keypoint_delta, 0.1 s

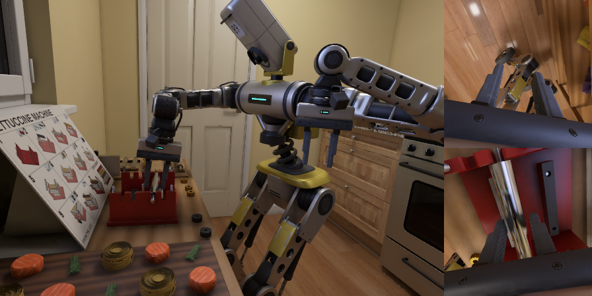R -172 263 693, -13 99 -3, -97 -14 -18, 32. L 218 144 569, 0 100 0, -95 0 30, 40. Base. Camera 341, 1 22 98, 100 -5 0

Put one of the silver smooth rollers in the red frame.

R501499500505501500494499498 B500500500
